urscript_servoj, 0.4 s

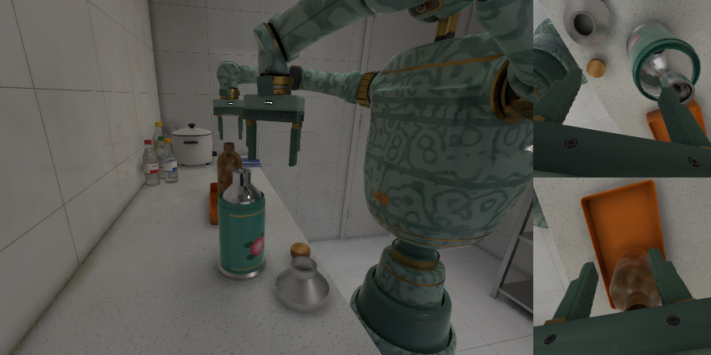R joints 111 54 -105 83 -101 100 87, 526 -321 281, 0 21 -98, 100 -1 0, 54. L joints 119 18 -109 93 139 -94 151, 470 59 295, 1 1 -100, 80 -60 0, 80. Torso joints 359. Base. Camera 585 541 412, -20 -93 -31, -98 21 2
servoj([1.9404, 0.9391, -1.8282, 1.4560, -1.7597, 1.7423, 1.5219]) # right
rq_move(131) # right
servoj([2.0802, 0.3196, -1.8984, 1.6290, 2.4300, -1.6423, 2.6308]) # left
rq_move(69) # left
set_torso([0.359])
set_base([0.000, 0.000, 0.0000])

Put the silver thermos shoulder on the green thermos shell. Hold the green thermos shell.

servoj([1.7610, 0.8968, -1.6536, 1.5234, -1.5683, 1.5317, 1.6915]) # right
servoj([2.0617, 0.5211, -1.9617, 1.9536, 2.2643, -1.5330, 2.7092]) # left
set_base([0.000, 0.000, -0.0004])
